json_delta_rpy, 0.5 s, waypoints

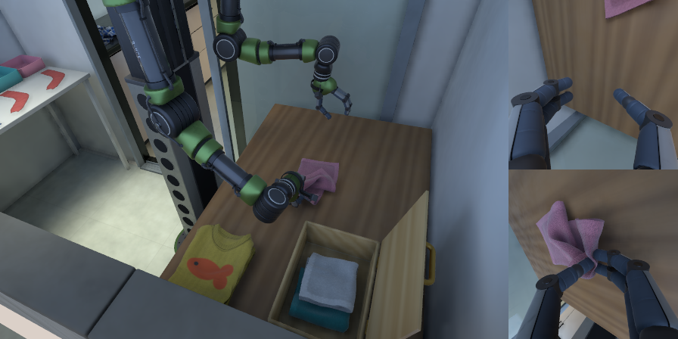R 413 -77 48, 2 58 -82, -3 -82 -58, 0, tips 0 -7 142, 12 8 145, -12 8 145. L 413 273 138, 53 0 -85, -85 0 -53, 59, tips 0 39 146, 12 -38 147, -12 -37 147. Base. Camera 659 -713 813, -39 61 -69, 87 48 -7

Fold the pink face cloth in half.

{"right": {"position": {"x": -0.1, "y": -1.0, "z": -1.5}, "rotation": {"roll": 0.1, "pitch": 0.0, "yaw": 0.1}, "grip": 0.09, "thumb": {"thumb_x": 0.0, "thumb_y": -8.0, "thumb_z": 3.4}, "index": {"index_x": 0.0, "index_y": 5.9, "index_z": 2.3}, "middle": {"middle_x": 0.0, "middle_y": 6.9, "middle_z": 2.4}}, "left": {"position": {"x": 0.0, "y": 0.5, "z": -0.9}, "rotation": {"roll": 0.0, "pitch": 0.4, "yaw": 0.0}, "thumb": {"thumb_x": 0.0, "thumb_y": -0.2, "thumb_z": 0.0}, "index": {"index_x": 0.0, "index_y": -0.4, "index_z": 0.0}, "middle": {"middle_x": 0.0, "middle_y": 0.1, "middle_z": 0.1}}, "base": {"forward": 0.3, "left": -0.2, "turn_left": 0.0}}
